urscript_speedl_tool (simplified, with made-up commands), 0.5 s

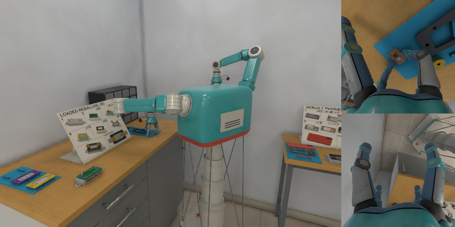R 358 274 1661, 0 100 0, -82 0 -58, 126, tips 0 -73 123, 72 0 123, 0 72 123, -72 0 123. L -142 521 1417, -1 100 -1, -97 0 24, 27, tips 0 21 123, 97 0 108, 0 -20 123, -94 0 110. Base. Camera 536, 0 26 97, 100 2 0

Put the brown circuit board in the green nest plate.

right: speedl(in_tool([0.000, 0.000, 0.000, 0.00, 0.00, 0.00]), a=5)
right: rq_move(0)
right: set_thumb([0.000, 0.000, 0.000])
right: set_index([0.000, 0.000, 0.000])
right: set_middle([0.000, 0.000, 0.000])
right: set_ring([0.000, 0.000, 0.000])
left: speedl(in_tool([0.000, 0.000, 0.000, 0.00, 0.00, 0.00]), a=5)
left: rq_move(252)
left: set_thumb([0.000, -0.018, 0.000])
left: set_index([0.000, 0.000, 0.000])
left: set_middle([0.000, 0.017, 0.002])
left: set_ring([0.000, 0.000, 0.000])
set_base([0.000, 0.000, 0.000])
